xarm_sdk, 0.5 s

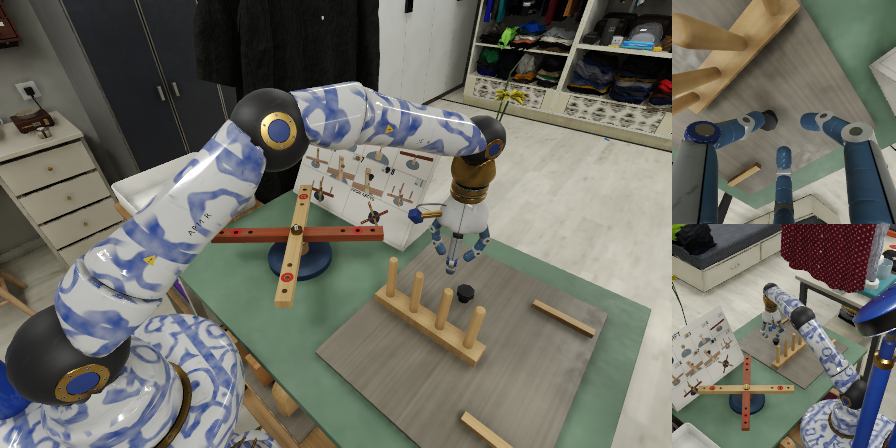R 630 -188 930, 0 -2 -100, 94 34 -1, 44, tips 0 -32 146, 25 15 146, -25 14 145. Base. Camera 127 -372 1419, 54 56 -63, 70 -72 -4
arm.set_servo_cartesian([630.1, -187.6, 929.7, -179.6, 1.0, 109.9])
arm.set_gripper_position(262)
arm.move_thumb(0.0, -32.5, 146.0)
arm.move_index(24.8, 14.5, 145.7)
arm.move_middle(-24.8, 14.2, 145.4)
base.move(0.0, 0.0, 0.0)

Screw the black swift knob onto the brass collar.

arm.set_servo_cartesian([632.1, -226.8, 892.3, -180.0, 0.1, 112.9])
arm.set_gripper_position(285)
arm.move_thumb(0.0, -32.1, 146.6)
arm.move_index(27.0, 15.8, 146.2)
arm.move_middle(-27.0, 15.5, 145.9)
base.move(0.2, 0.1, 0.0)
